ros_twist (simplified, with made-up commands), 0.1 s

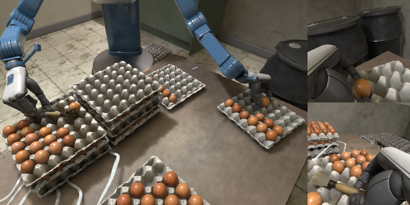R 867 -190 488, 14 47 -87, 99 -4 14, 3, tips 21 50 177, 22 85 178, 9 64 89, -14 60 80, -31 59 72. L 690 812 381, 31 39 -87, 52 -83 -19, 24, tips 22 -36 176, 22 -98 178, 9 -64 89, -15 -61 79, -31 -59 72. Camera 1392 247 1058, -71 0 -70, 0 100 0

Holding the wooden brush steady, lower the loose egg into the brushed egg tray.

right_twist: {linear: {x: 0.000, y: 0.000, z: 0.000}, angular: {x: 0.00, y: 0.00, z: 0.00}}
right_gripper: {position: 0.000}
right_thumb: {thumb_x: 0.000, thumb_y: 0.000, thumb_z: 0.000}
right_index: {index_x: 0.000, index_y: 0.000, index_z: 0.000}
right_middle: {middle_x: 0.000, middle_y: 0.000, middle_z: 0.000}
right_ring: {ring_x: 0.000, ring_y: 0.000, ring_z: 0.000}
right_little: {little_x: 0.000, little_y: 0.000, little_z: 0.000}
left_twist: {linear: {x: -0.005, y: 0.000, z: -0.025}, angular: {x: 0.00, y: 0.00, z: 0.00}}
left_gripper: {position: 0.009}
left_thumb: {thumb_x: 0.000, thumb_y: 0.000, thumb_z: 0.000}
left_index: {index_x: 0.000, index_y: 0.000, index_z: 0.000}
left_middle: {middle_x: 0.000, middle_y: 0.000, middle_z: 0.000}
left_ring: {ring_x: 0.000, ring_y: 0.000, ring_z: 0.000}
left_little: {little_x: 0.000, little_y: 0.000, little_z: 0.000}
